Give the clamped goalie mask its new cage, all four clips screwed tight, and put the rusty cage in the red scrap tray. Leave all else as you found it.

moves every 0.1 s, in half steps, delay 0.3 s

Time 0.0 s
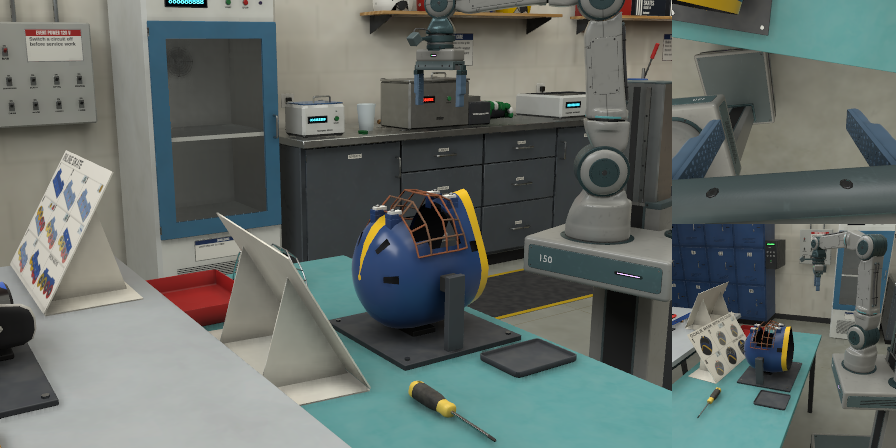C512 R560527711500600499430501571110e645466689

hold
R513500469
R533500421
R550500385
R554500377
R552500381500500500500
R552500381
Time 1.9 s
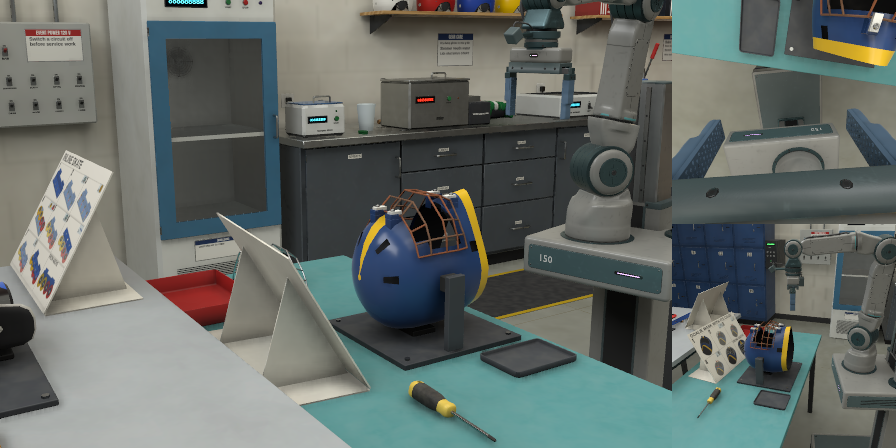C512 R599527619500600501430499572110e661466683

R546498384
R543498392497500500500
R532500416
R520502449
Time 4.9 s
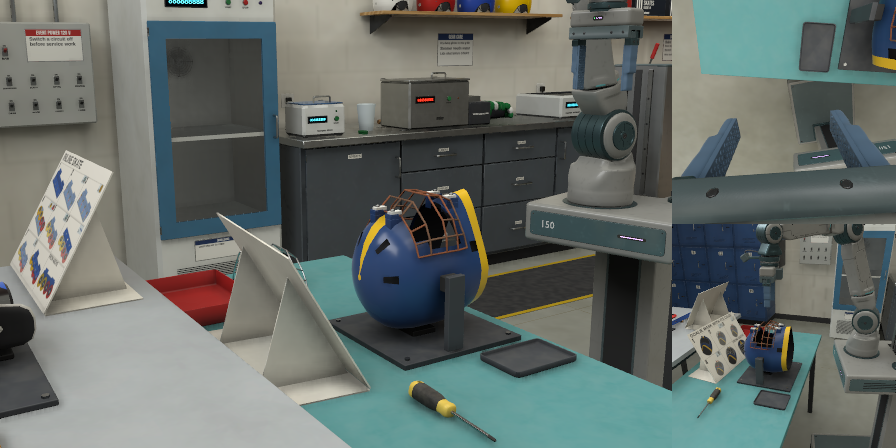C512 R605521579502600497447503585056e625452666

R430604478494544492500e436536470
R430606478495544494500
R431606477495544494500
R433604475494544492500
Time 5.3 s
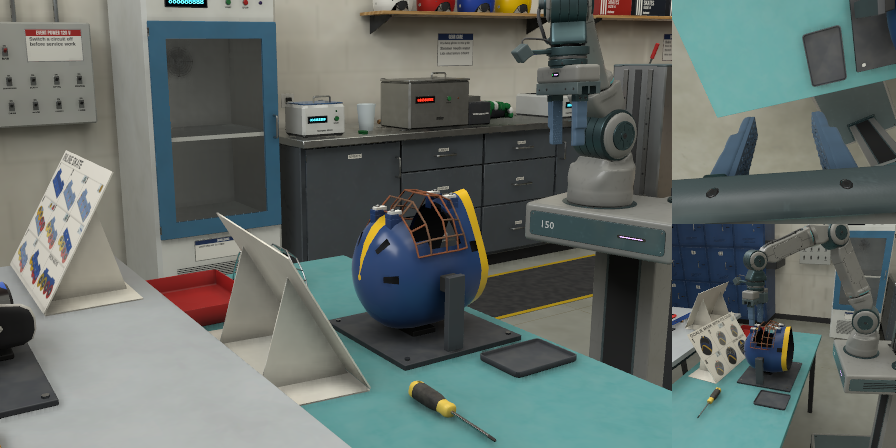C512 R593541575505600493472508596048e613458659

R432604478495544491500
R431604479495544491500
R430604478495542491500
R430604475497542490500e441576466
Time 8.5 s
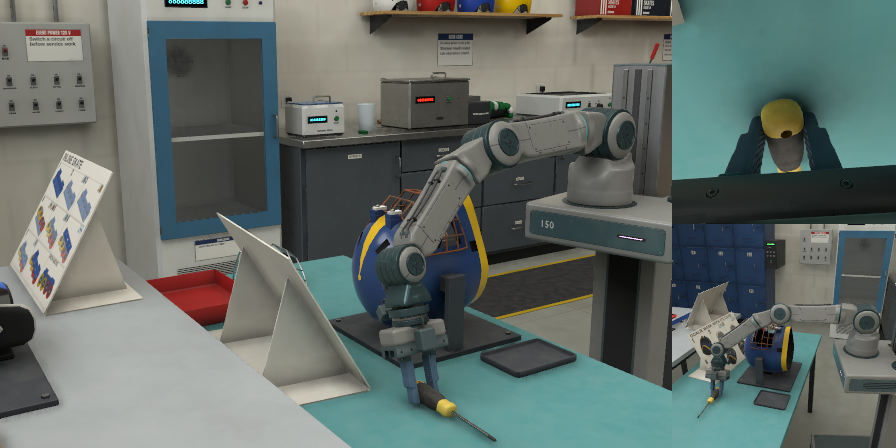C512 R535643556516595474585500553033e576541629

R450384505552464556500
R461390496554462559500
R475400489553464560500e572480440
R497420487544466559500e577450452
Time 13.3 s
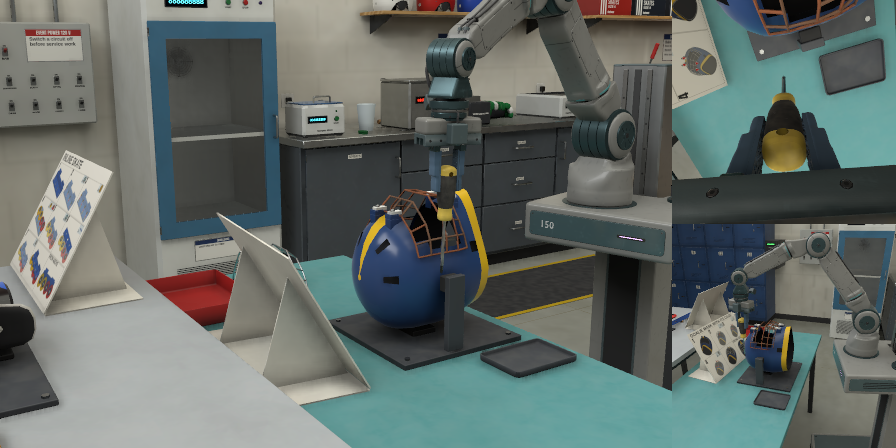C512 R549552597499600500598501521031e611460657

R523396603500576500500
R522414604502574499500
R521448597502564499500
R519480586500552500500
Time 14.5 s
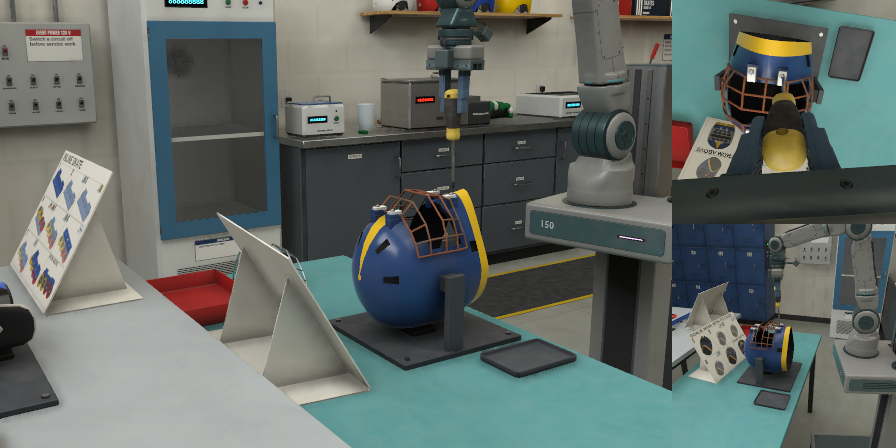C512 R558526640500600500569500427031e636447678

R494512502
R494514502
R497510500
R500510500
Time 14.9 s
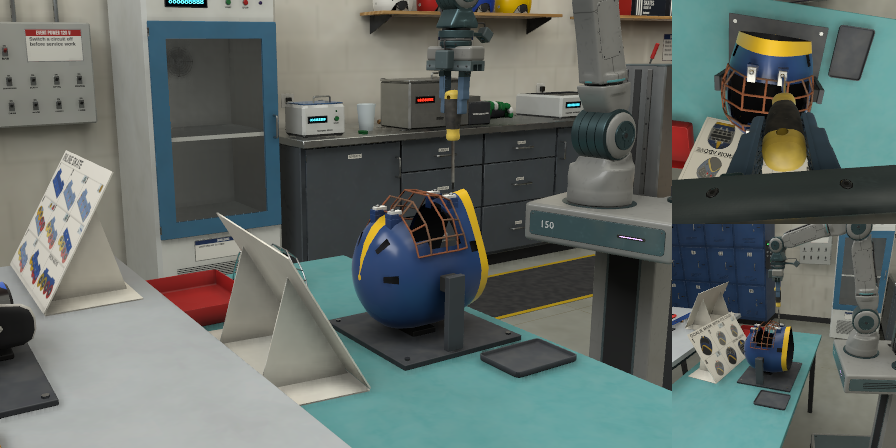C512 R557527640500600500569500427031e635447678

R500514500502492499500
R500516500502456499500
R502516499502418499500
R503516500503398500500
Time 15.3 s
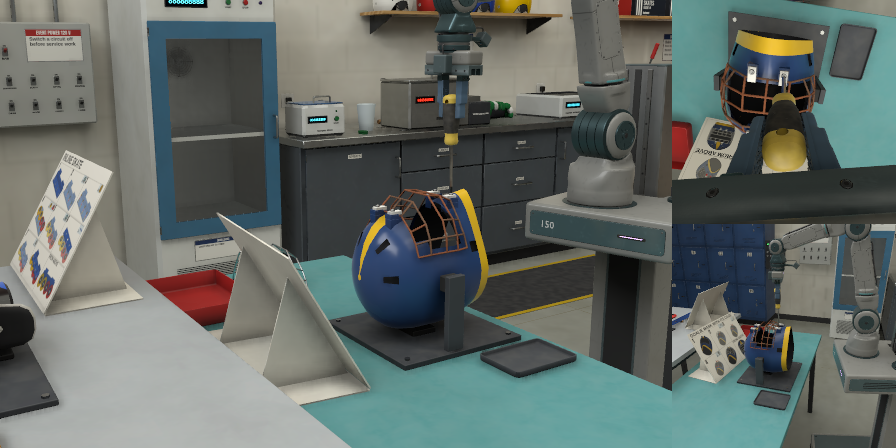C512 R557528640499600500569500428031e634447678

R503516500503392500500
R504516502503392500500
R503516503503392500500
R501516504503392500500
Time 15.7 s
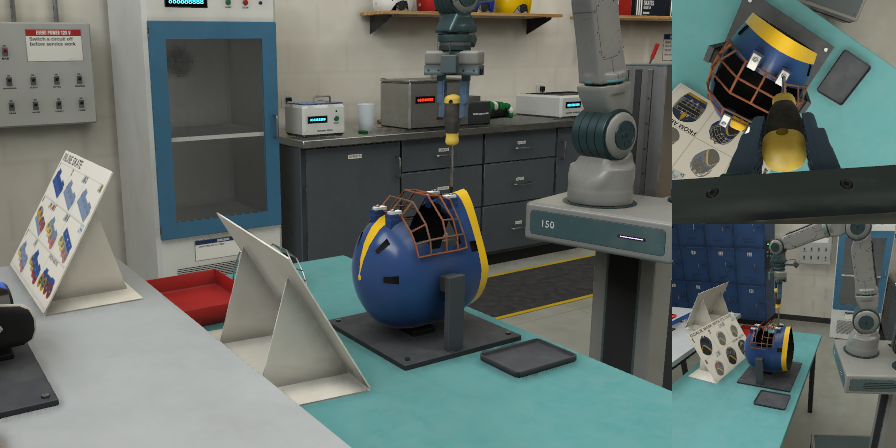C512 R558528640500600499599500488031e635447678

R500516503503398500500
R500514503503434500500
hold
hold
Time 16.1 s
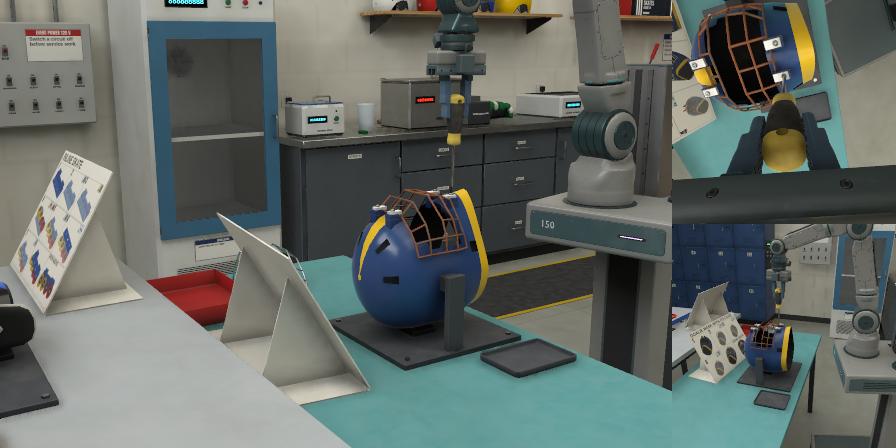C512 R558528640500600499585501553031e635447679

hold
R497498500
R497486500503506500500
R498482501501542502500
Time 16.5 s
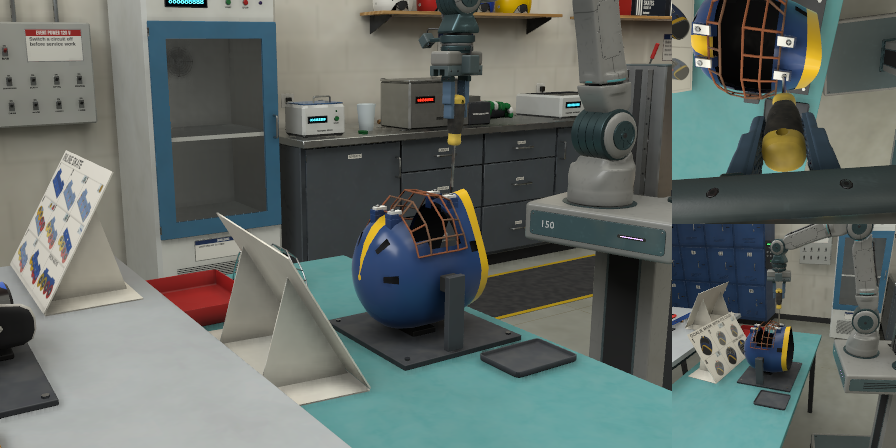C512 R559528640500600499573501568031e635447679

R501488502500582503500
R499496498498602501500
R496500498500606500500
R497500500500606500500
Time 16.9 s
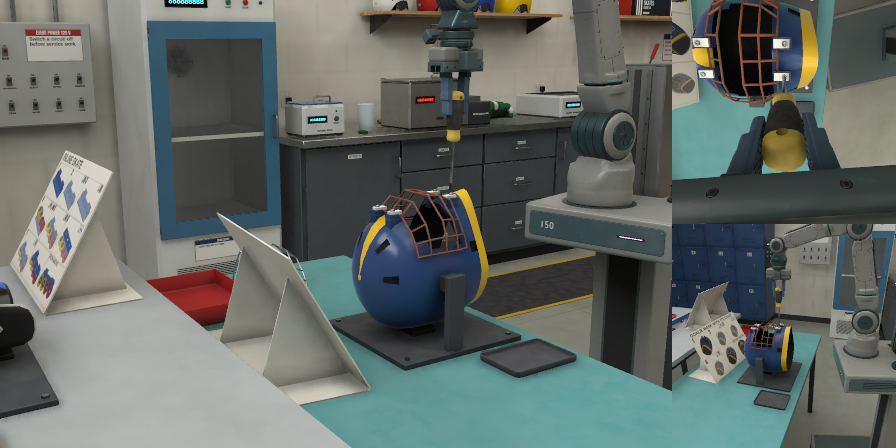C512 R558526641499600500590501543031e636447679

R500500500498606501500
R500500500498606501500
R497500500500600500500
R497500500500564500500
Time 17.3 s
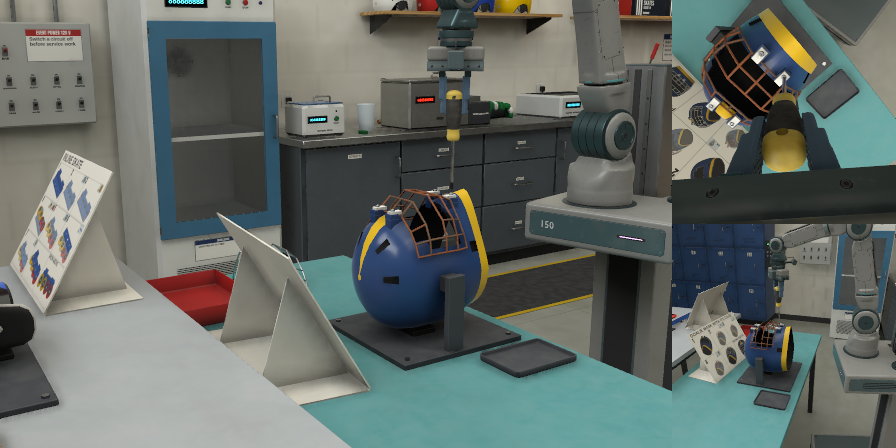C512 R558526640499600500595501467031e636447679

hold
hold
R501498502500500500500
R500500500
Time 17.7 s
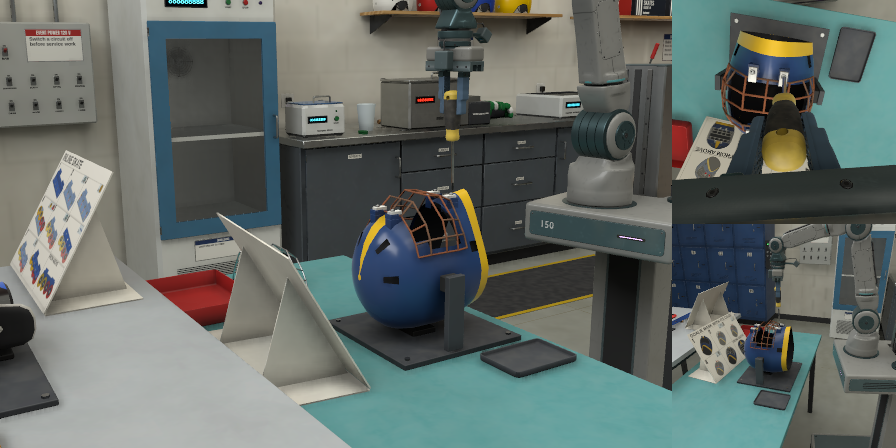C512 R557526640500600501569501428031e635447678

R500504503
R498508504
R498510504
R498510501
R500512500
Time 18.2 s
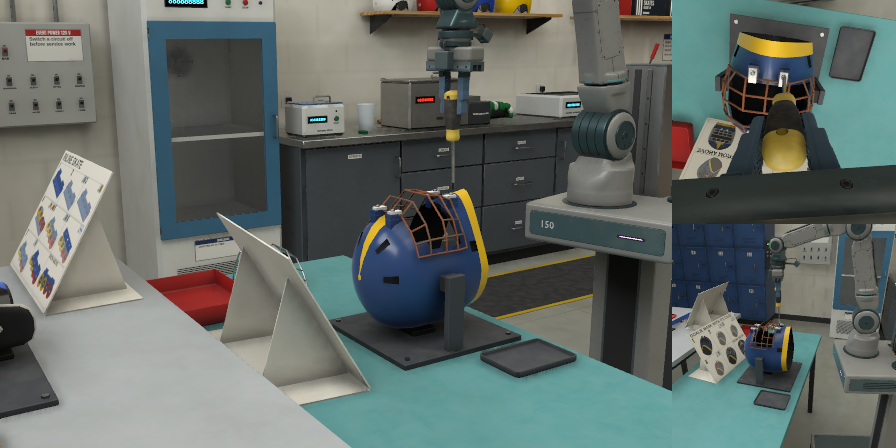C512 R557527641500600501569501428031e635447678

R500516500500494500500
R502518499500456500500
R502518499502416499500
R502518499502396499500
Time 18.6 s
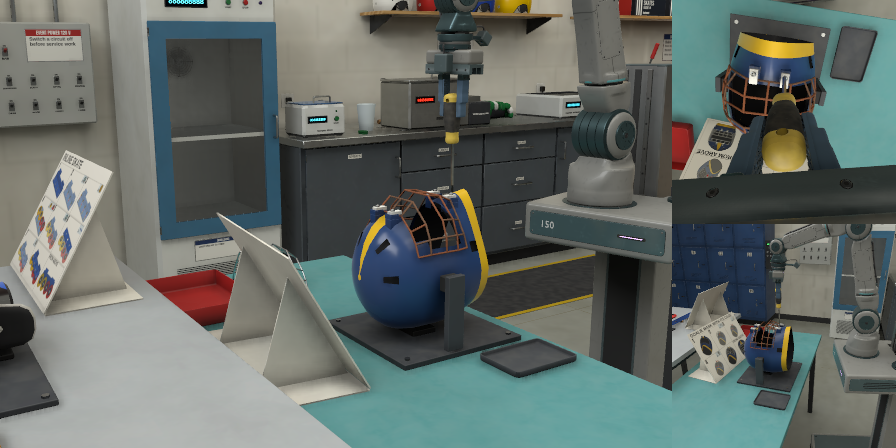C512 R557527641499600500570501429031e635447678

R500518500500394497500
R500518500500392497500
R500518500502392499500
R501518502502392499500
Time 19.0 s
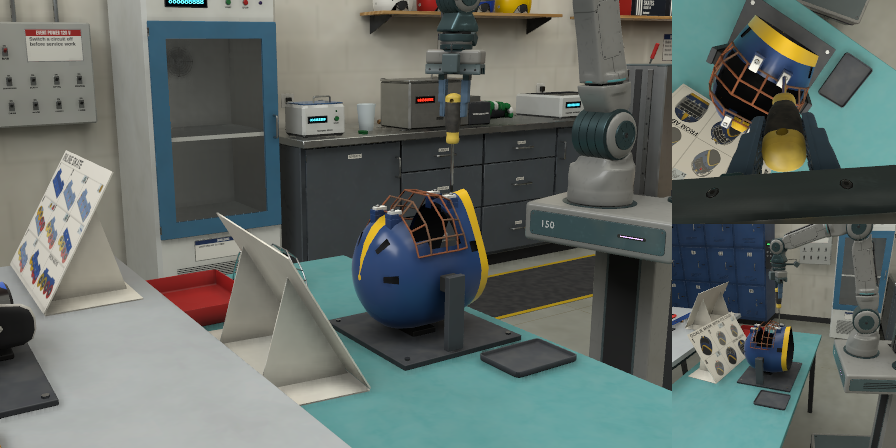C512 R558527641499600500599501488031e635447679

R501518502502400499500
R500518500502436499500
R500518500502474499500
hold
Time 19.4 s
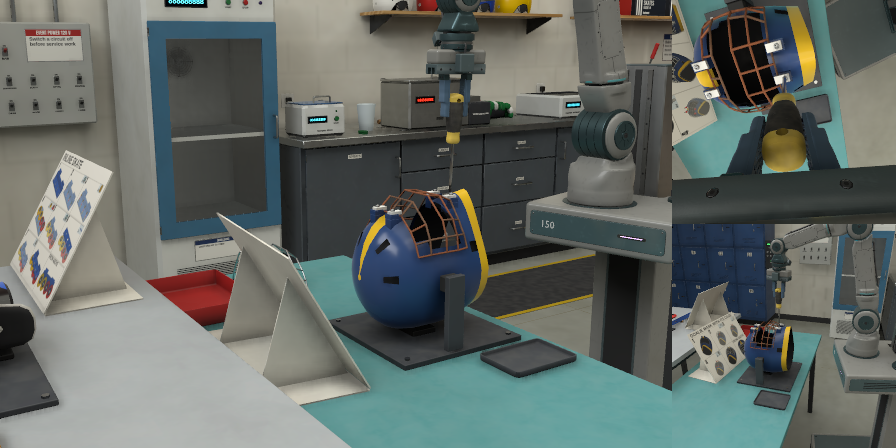C512 R558527641499600499585501553031e636447679

R498518501
R498514501
R498500501
R498486501502508499500
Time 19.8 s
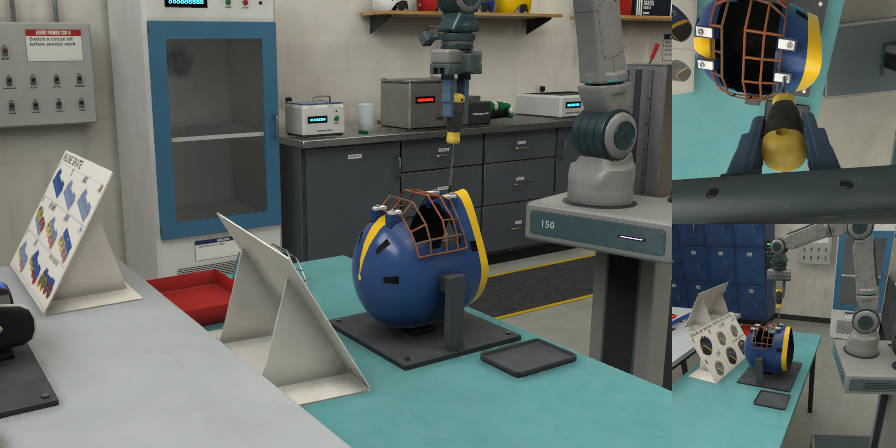C512 R558527641499600499573501569031e636447679

R497482500502544499500
R499490498500582500500
R495498497498602501500
R496500498498606501500
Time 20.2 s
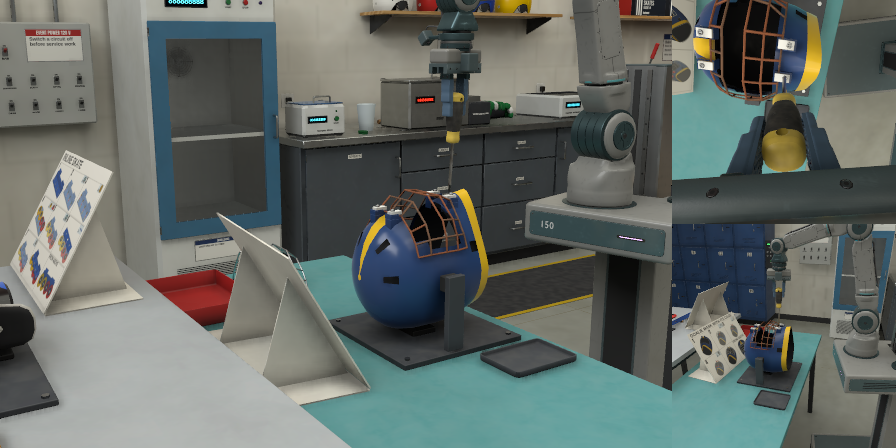C512 R558525641500600500581500559031e636447679

R496500501498606501500
R496500501500606500500
R494500499500606500500
R496500501498600501500
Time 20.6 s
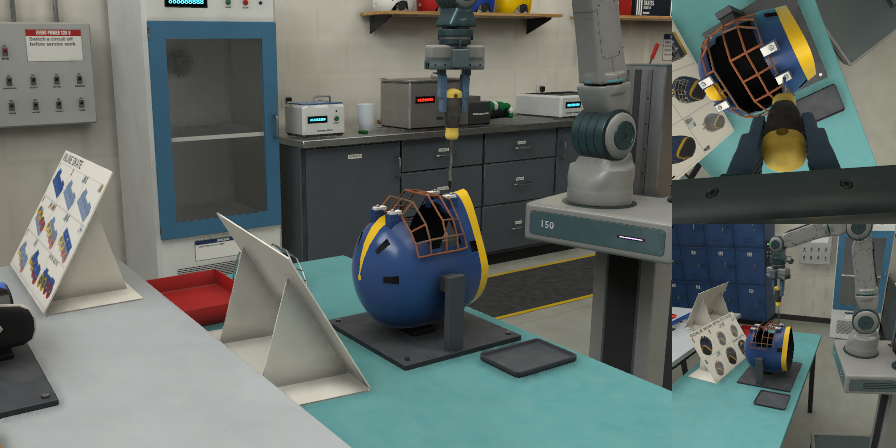C512 R557525641499600500600501496031e635447678

R497500503498564501500
hold
hold
hold
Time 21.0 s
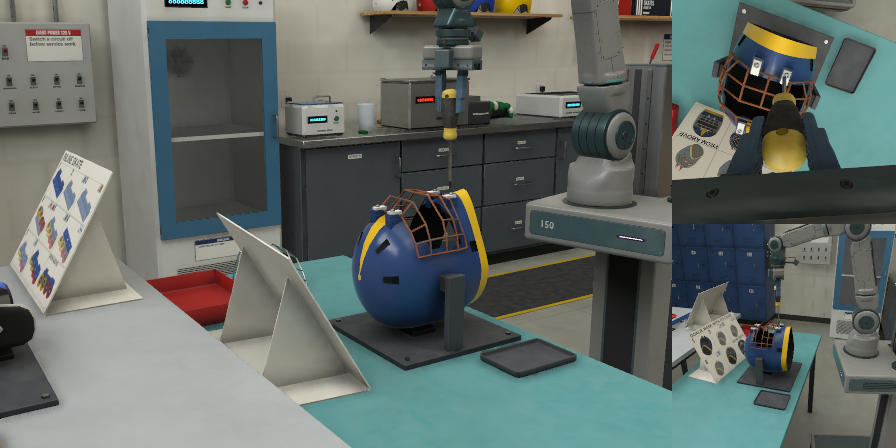C512 R556525641499600500572501430031e635447678

R503502497500500500500
R505506493
R503510495
R502510499
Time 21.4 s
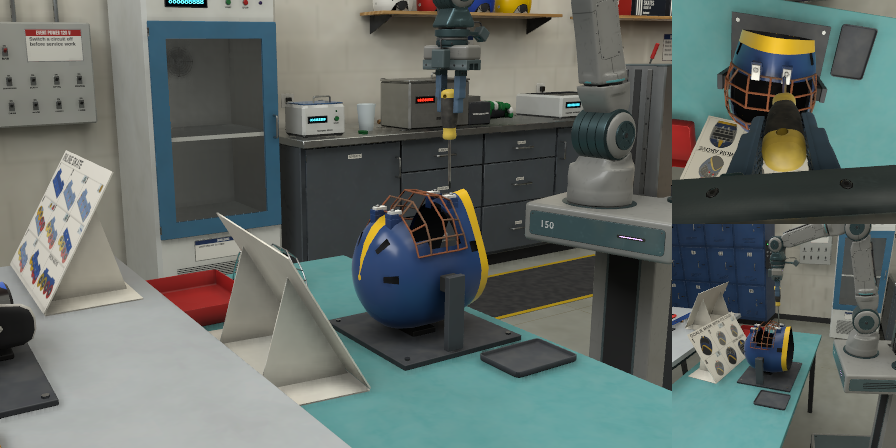C512 R556526641500600500569501427031e635447678

R500512500
R500512500500494500500
R502508499500456500500
R503504497500416500500
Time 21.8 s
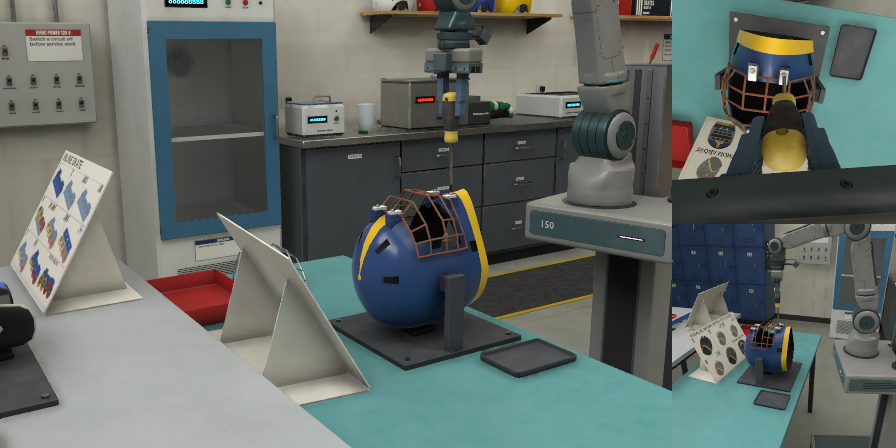C512 R557528640499600500569501427031e634447677

R503504497502398499500
R503504497502394499500
R503504500502392499500
R504504502500392500500
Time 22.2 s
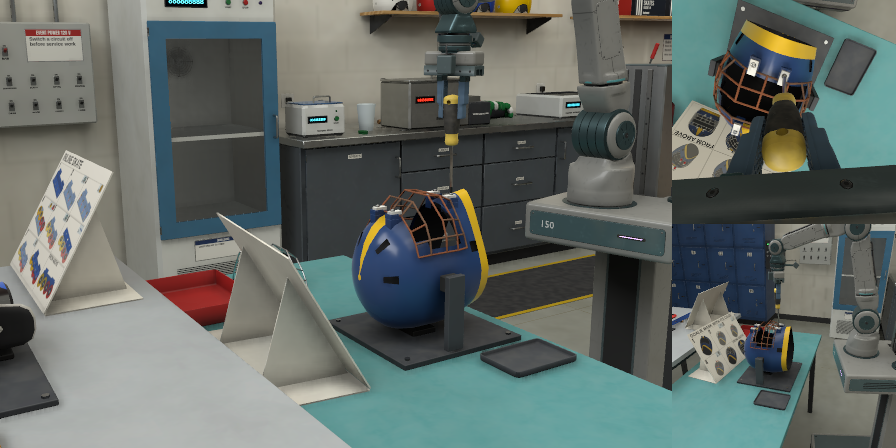C512 R557528640499600500592501460031e635447678

R504504502500392500500
R504506502500398500500
R501506502500436500500
R498506501500476500500
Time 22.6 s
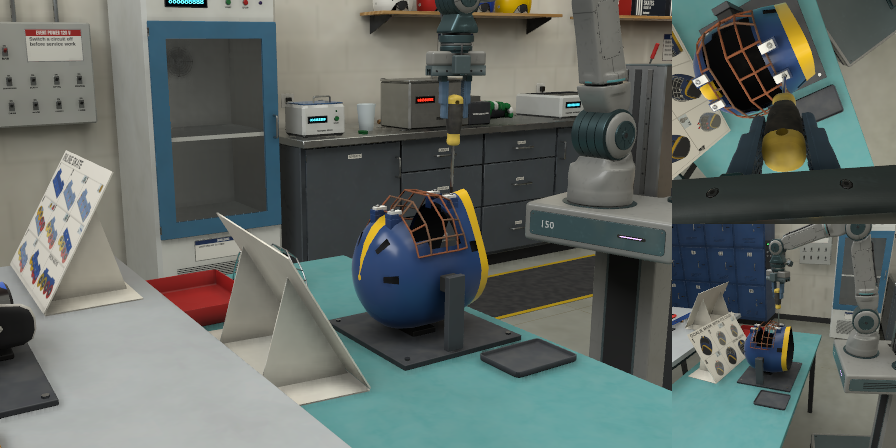C512 R558528640500600500593500536031e635447678

hold
hold
R501506502501452502500
R503506503501406502500
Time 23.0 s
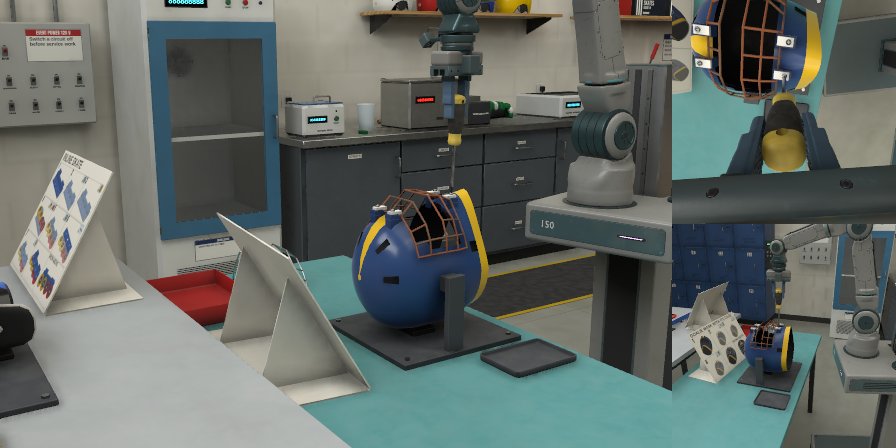C512 R559528640500600500573500568031e635447679

R501506504501386502500
R499506506500386500500
R497506505500386500500
R497506505501384502500
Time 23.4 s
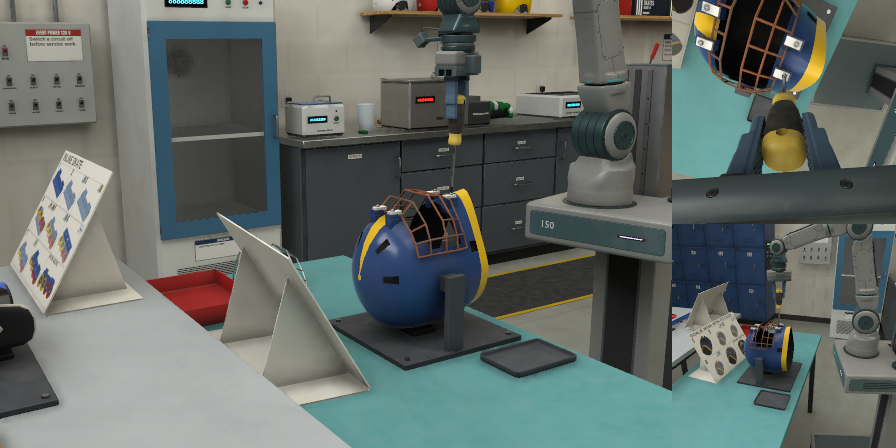C512 R559528640500600500538500593031e636447679

R495506504501384502500
R494506502501384502500
R493506504500384500500e494500508
R494506502500384500500
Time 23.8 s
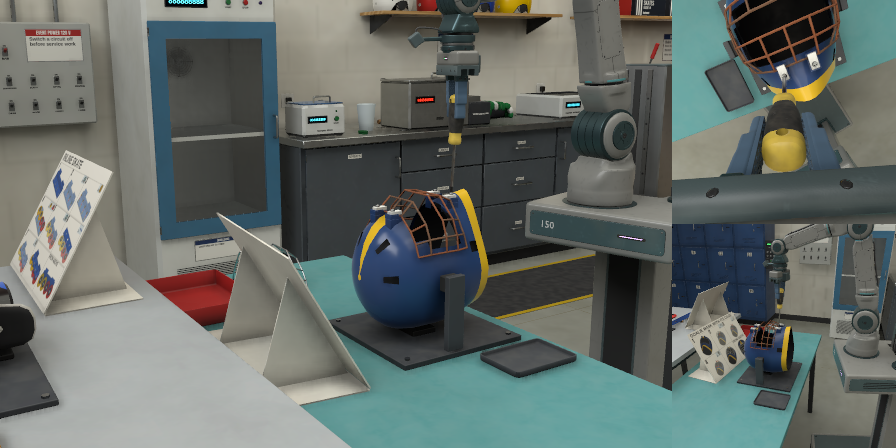C512 R559528642500600500456500590031e636447680

R493506501500386500500
R493506498501384502500
R493506498500384500500
R493506498498384501500
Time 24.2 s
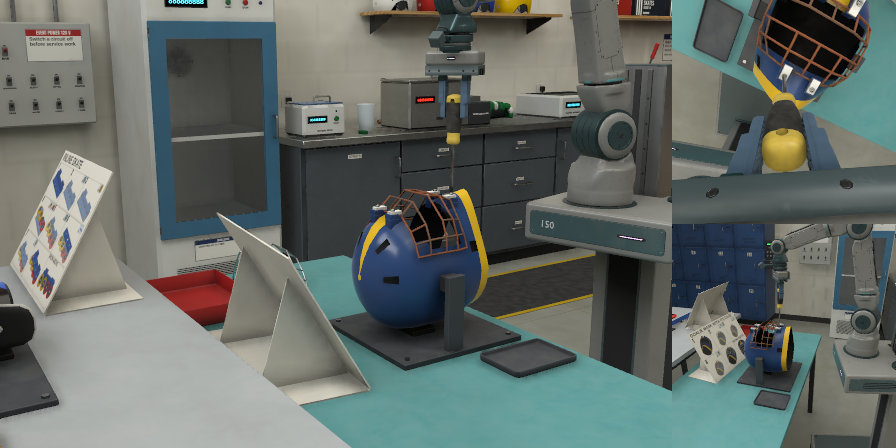C512 R558528643501600500404501527031e634447680

R495506497498386501500
R495506494500386500500
R496506493500384500500
R498506494500384500500
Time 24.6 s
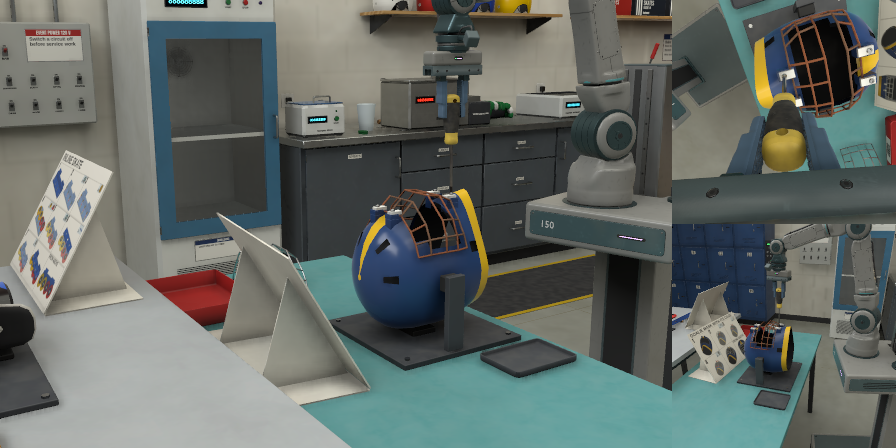C512 R557528643501600500415501447031e633447680

R498506494500384500500
R499504493499392498500
R499498496499432498500
R502490499500480500500
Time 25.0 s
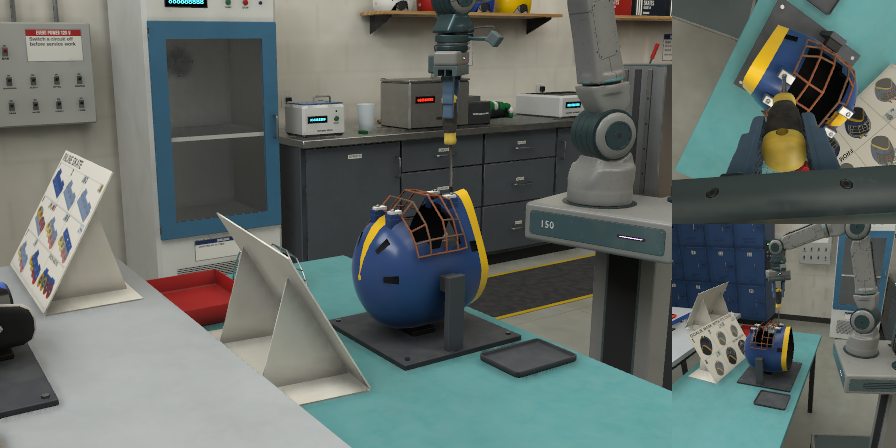C512 R556528641500600501483501401031e633447680

R501488502498542501500
R499492506498590501500
R499498506498612501500
R501500504500616500500
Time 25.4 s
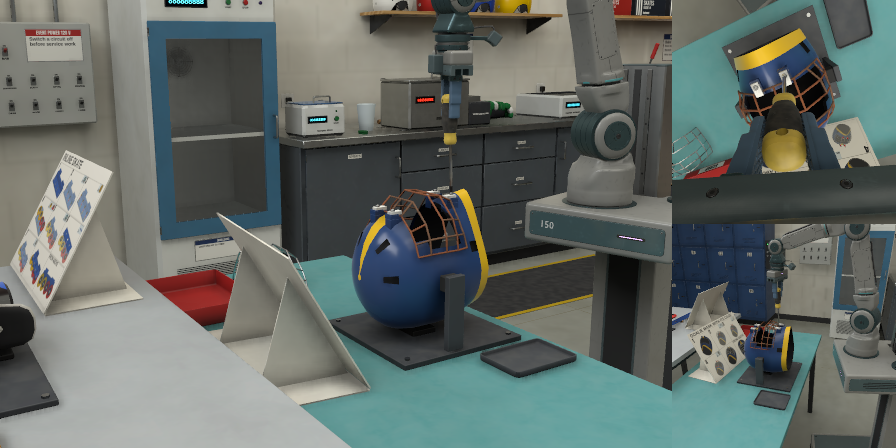C512 R556527641500600501518501402031e633447681

R504500505500616500500
R504500505498616501500
R505500503498616501500
R505498503500616500500
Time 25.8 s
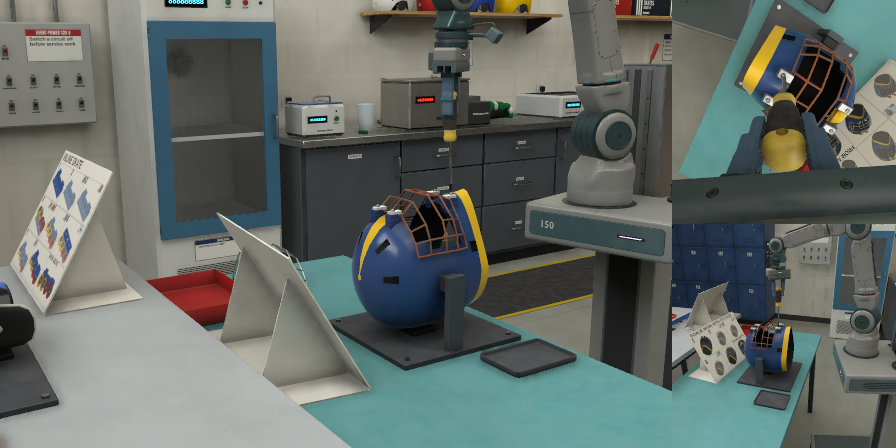C512 R556526642500600501441501419031e634447680

R506498501500616500500
R504500499498616501500
R506500498498616501500
R506500498500616500500
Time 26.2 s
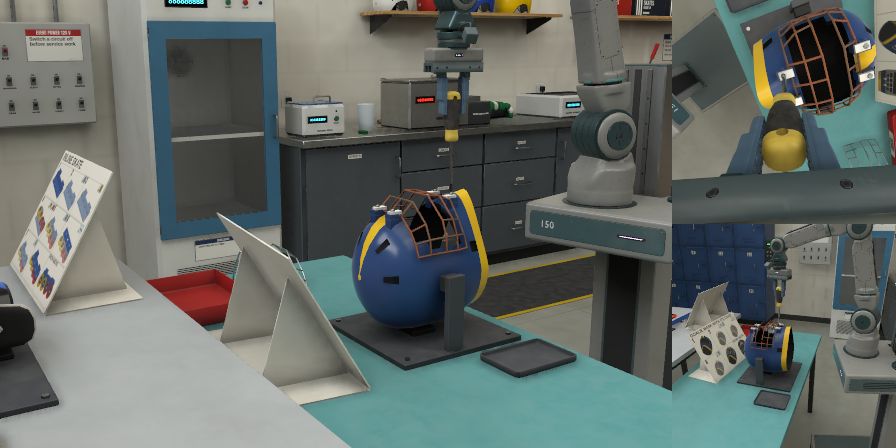C512 R557526642500600500400501491031e635447680

R503500497499616498500
R505500496498616501500
R502500496498616501500
R502500496498616501500
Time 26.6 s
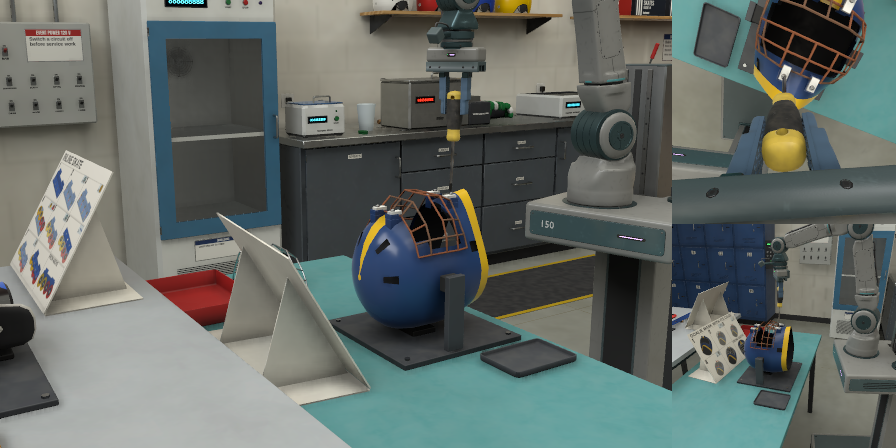C512 R559526642500600500428500569031e636447680

R501500494500616500500
R499500496500618500500
R498498494498618501500
R496500495498616501500
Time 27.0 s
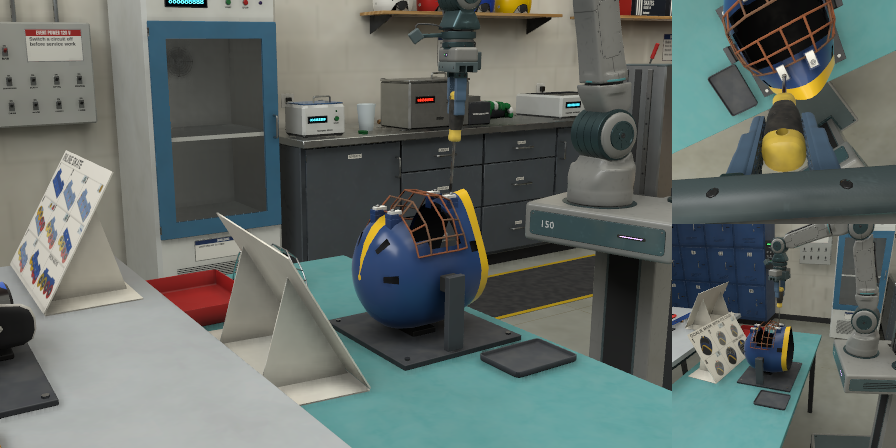C512 R559527641500600500505500600031e636447680

R496500495498616501500
R495500497498608501500
R496498498498570501500
R500498500
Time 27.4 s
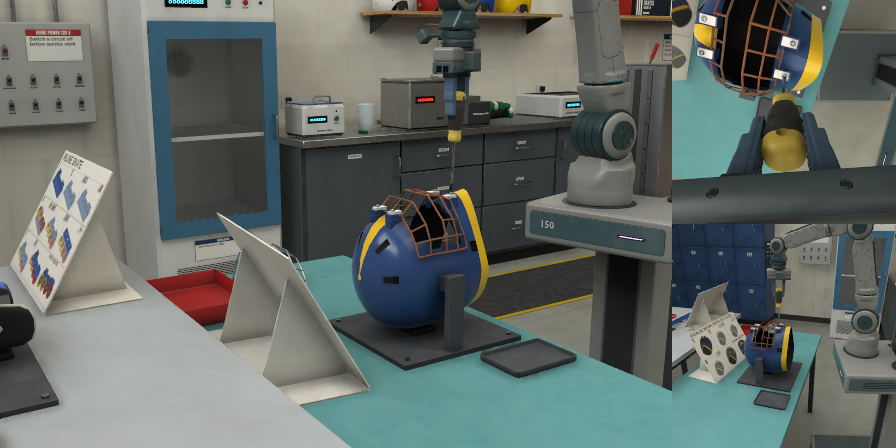C512 R558527640500600500579500561031e635447679

R500498500500504500500
hold
R500500500
R503502500
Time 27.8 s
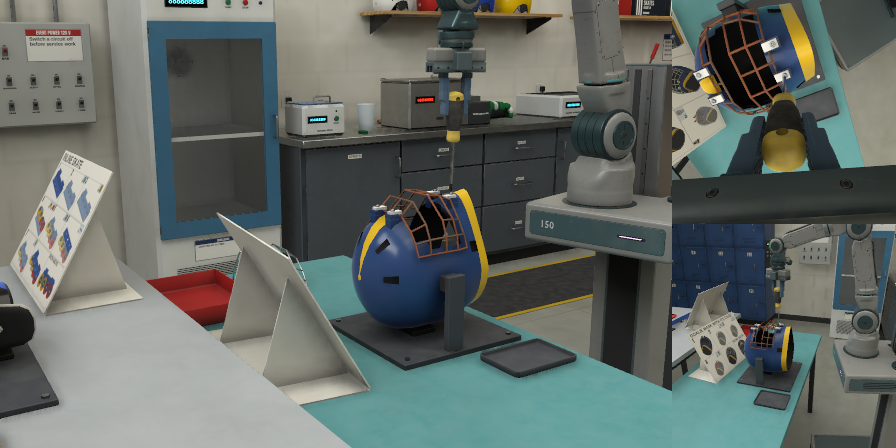C512 R558526640499600500597501524031e635447679

R504504502
R503510500
R500514500500492500500
R501510502500454500500
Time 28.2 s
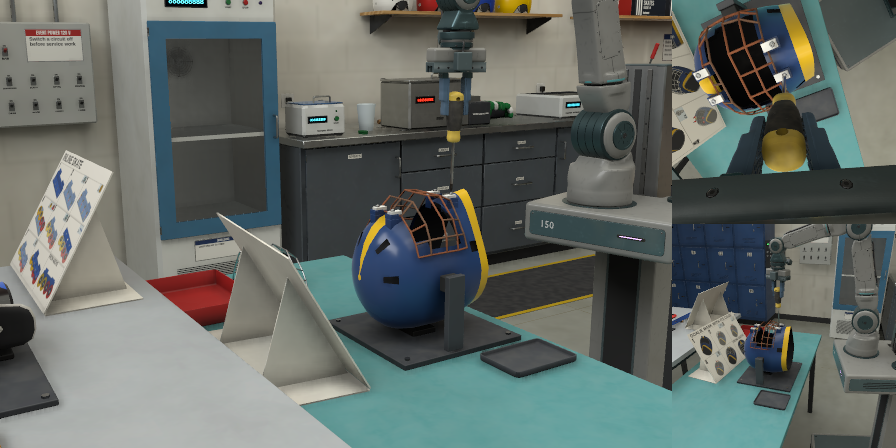C512 R558527640499600500597500524031e635447679

R504508502502410499500
R504508505502388499500
R504508505502382499500
R502508506502382499500
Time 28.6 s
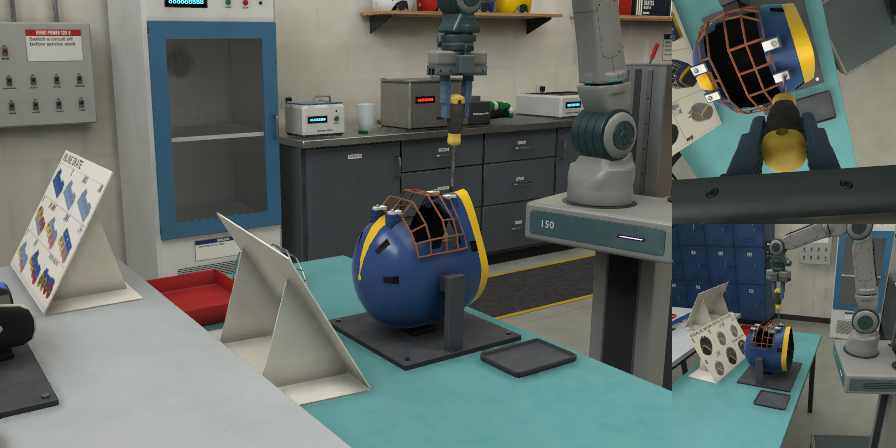C512 R559528640499600500589501545031e636447679

R501508504502382499500
R498506504503382497500
R498506504502382499500
R497506505502382499500
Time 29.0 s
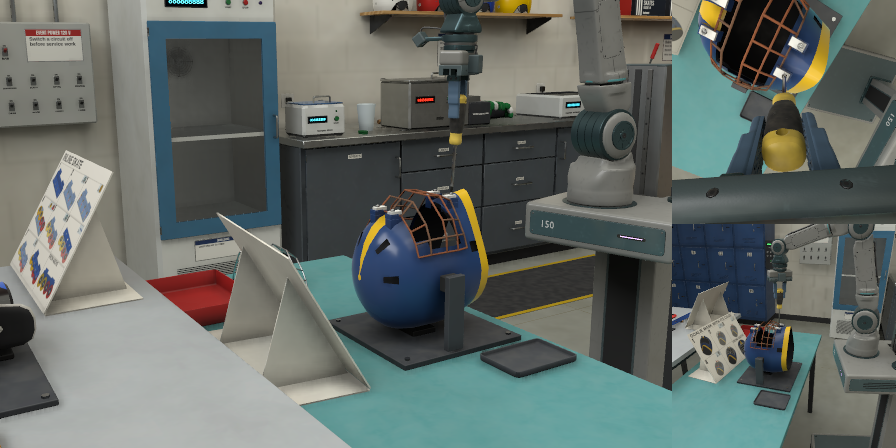C512 R560528641499600499514501599031e637447680

R497506505500382500500
R494506502502382499500
R494506502502382499500
R494506499500382500500
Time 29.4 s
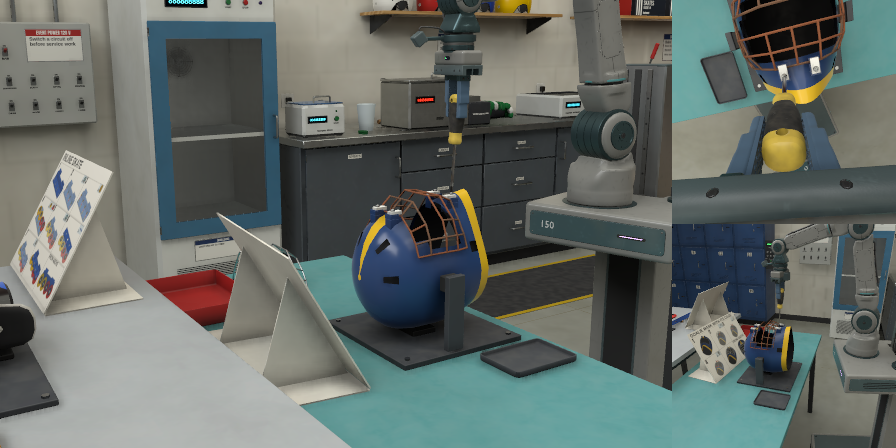C512 R559528642500600500443500582031e636447680

R494506499500382500500
R495506497500382500500
R495506497502382499500
R495506497499382498500e489502506
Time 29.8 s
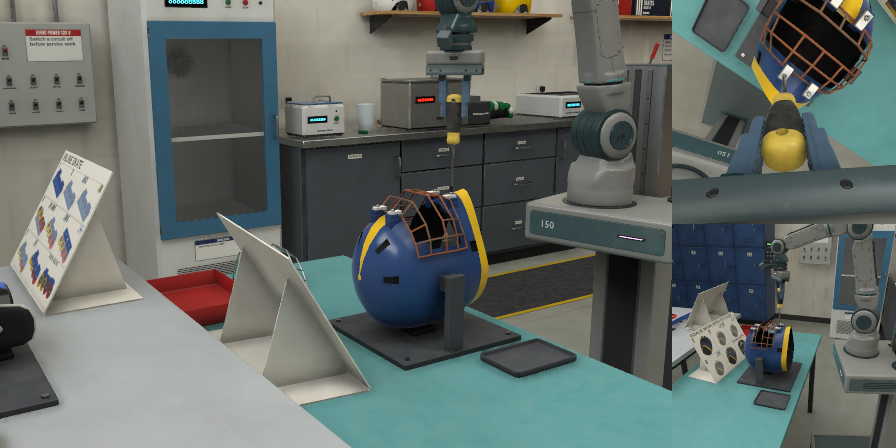C512 R558528643500600500400500500031e635447680

R496506495499382498500
R496506495499382498500
R499506493502382499500
R499506493500382497500
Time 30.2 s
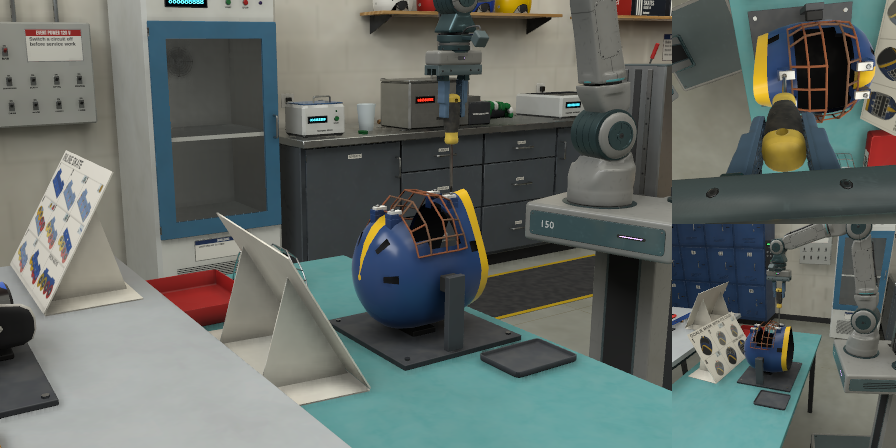C512 R557528642500600501427501432031e634447681

R501506494500388497500
R502498496499428498500
R502490499499480498500
R501488502499542498500
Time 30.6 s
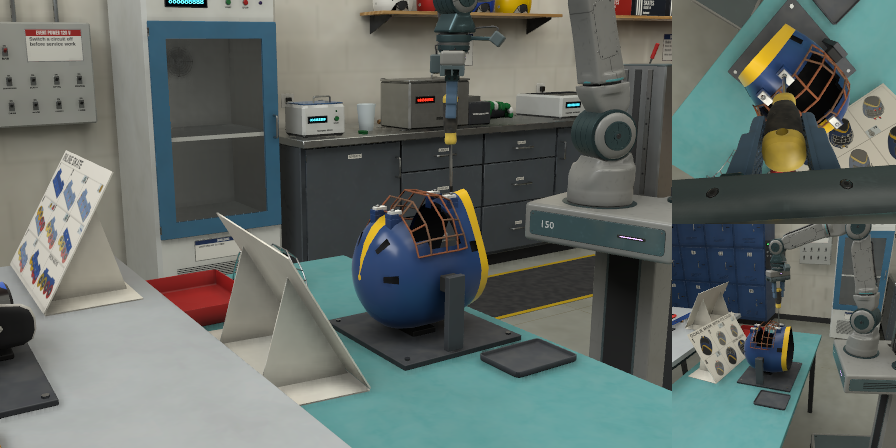C512 R556528641500600501503501400031e633447681

R499494506499590498500
R499498506500612500500
R501500504500616500500
R504500505498616501500
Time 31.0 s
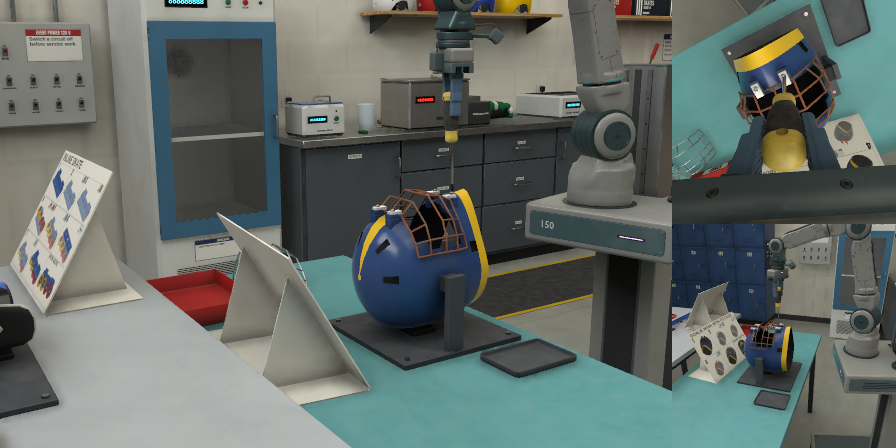C512 R557526641500600500502500400031e633447681

R504500505498616501500
R505498503500616500500
R504498502500616500500
R506500501500616500500
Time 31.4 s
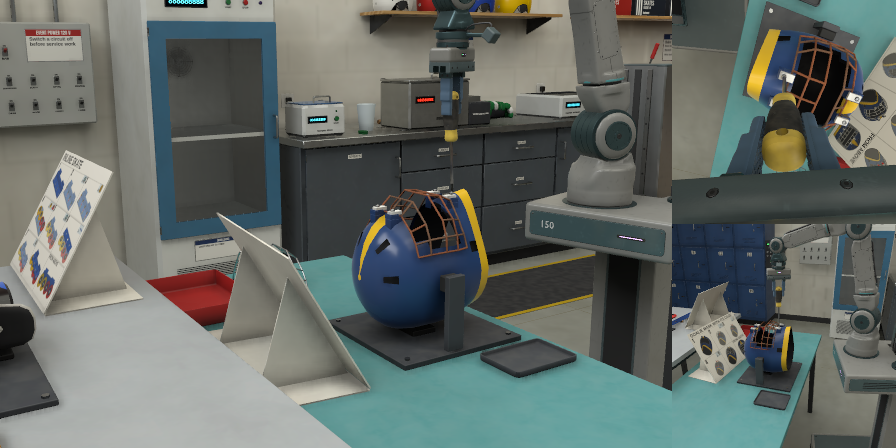C512 R557527642500600500426500433031e634447681

R506500501500616500500
R504500499500616500500
R504500499498618501500
R505500496498618501500
